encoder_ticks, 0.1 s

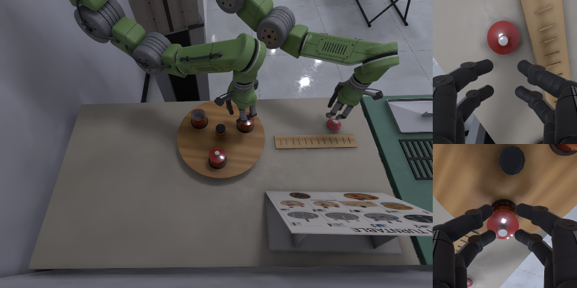R joints -46 -3 54 64 115 154 -30, 385 119 163, 0 1 -100, -98 -19 0, 26, tips 18 -21 147, 18 21 147, -18 20 147, -18 -20 147. L joints 37 4 48 48 135 127 -123, 461 485 94, -1 -1 -100, 75 -66 0, 28, tips 19 22 147, 18 -22 147, -18 -22 147, -18 22 147. Torso joints 777. Base. Camera 748 -76 774, -41 12 -90, 34 94 -3
1526,2012,2664,2779,3361,3797,1705,26,18,-21,147,18,21,147,-18,20,147,-18,-20,147,2470,2099,2600,2597,3585,3490,646,28,19,22,147,18,-22,147,-18,-22,147,-18,22,147,777,0,0,2048

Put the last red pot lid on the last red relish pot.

1608,1882,2775,2806,3329,3831,1594,26,18,-21,147,18,21,146,-18,20,146,-18,-21,147,2480,2139,2531,2586,3629,3416,704,28,19,22,147,18,-22,147,-18,-22,147,-18,22,147,777,0,0,2048
